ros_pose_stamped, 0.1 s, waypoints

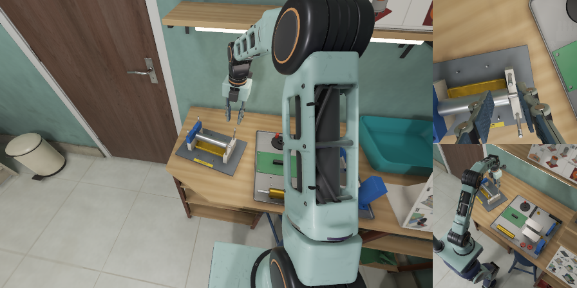R 588 153 209, 5 0 -100, -21 -98 -1, 36. Base. Camera -4 146 737, 63 9 -77, 14 -99 0
pose: {position: {x: 0.5876, y: 0.1533, z: 0.2085}, orientation: {x: -0.994, y: 0.106, z: -0.027, w: 0.001}}
gripper: {position: 0.0358}
base: {forward: 0.0000, left: 0.0000, turn_left: 0.000}

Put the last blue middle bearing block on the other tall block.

pose: {position: {x: 0.5870, y: 0.0942, z: 0.2083}, orientation: {x: -0.994, y: 0.105, z: -0.026, w: -0.002}}
base: {forward: -0.0004, left: 0.0002, turn_left: 0.000}
